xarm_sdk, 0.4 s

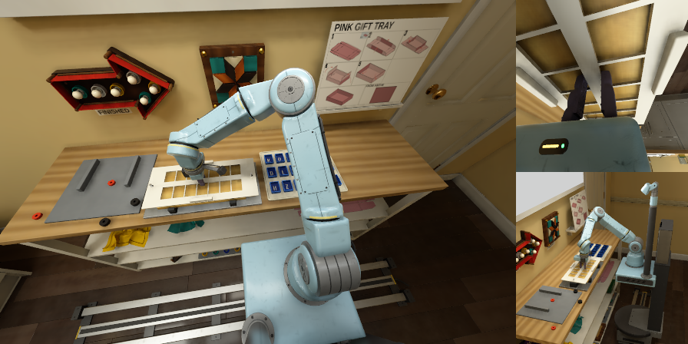R 400 337 64, 2 0 -100, -100 0 -2, 22. Base. Camera 13 174 614, 59 -8 -80, -13 -99 0
arm.set_servo_cartesian([399.6, 337.3, 64.3, -179.1, -0.2, -90.1])
arm.set_gripper_position(260)
base.move(0.0, 0.0, 0.0)

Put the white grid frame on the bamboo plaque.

arm.set_servo_cartesian([400.9, 339.2, 60.2, -179.0, -0.3, -90.1])
arm.set_gripper_position(0)
base.move(0.0, -0.1, 0.0)
